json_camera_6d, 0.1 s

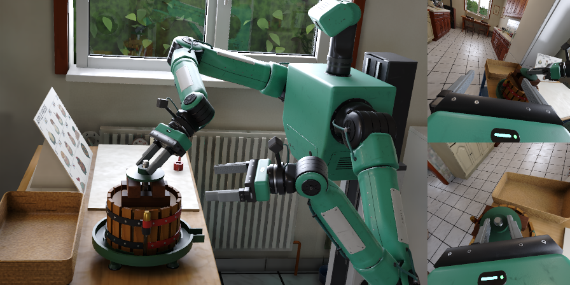R -175 62 1497, -64 72 -27, -63 -29 72, 38. L 4 87 1270, -98 7 21, 16 -42 89, 110. Base. Camera 801, 7 -94 -32
{"right": {"position": [-0.175, 0.062, 1.497], "rotation": [-0.439, -0.626, -0.644, -0.633, -0.293, 0.717], "gripper": 0.038}, "left": {"position": [0.004, 0.087, 1.270], "rotation": [-0.145, -0.903, -0.404, 0.159, -0.424, 0.891], "gripper": 0.110}, "base": [0.000, 0.000, 0.000]}

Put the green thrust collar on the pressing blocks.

{"right": {"position": [-0.175, 0.067, 1.500], "rotation": [-0.439, -0.627, -0.643, -0.633, -0.293, 0.717], "gripper": 0.000}, "left": {"position": [0.004, 0.087, 1.271], "rotation": [-0.145, -0.904, -0.403, 0.159, -0.423, 0.892], "gripper": 0.110}, "base": [0.000, 0.000, 0.000]}
